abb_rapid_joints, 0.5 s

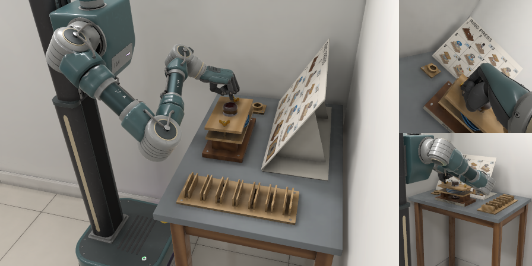R joints 54 15 -82 126 3 -98 73, 430 127 899, 31 9 -95, 91 27 33, 0, tips 21 44 80, 17 48 124, 6 43 75, -10 40 66, -22 39 60. Torso joints 653. Base. Camera 732 -983 1540, -29 77 -56, 95 32 -5
MoveAbsJ [54.0,14.7,-81.6,125.9,3.1,-97.8,73.0], vmax, fine, tool0;
g_MoveTo 0.0;
Set_thumb [21.3,43.7,80.3];
Set_index [17.2,47.9,124.5];
Set_middle [6.2,43.1,74.5];
Set_ring [-9.6,40.4,66.0];
Set_little [-21.8,38.7,60.0];
Set_torso [653.5];
Set_base [0.0,0.0,0.0];

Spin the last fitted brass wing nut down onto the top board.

MoveAbsJ [54.8,13.6,-79.9,121.1,4.5,-94.0,71.6], vmax, fine, tool0;
Set_thumb [21.5,44.4,79.9];
Set_index [16.5,49.0,124.8];
Set_ring [-9.6,40.4,65.9];
Set_little [-21.8,39.0,60.6];
Set_base [-0.2,0.2,0.1];
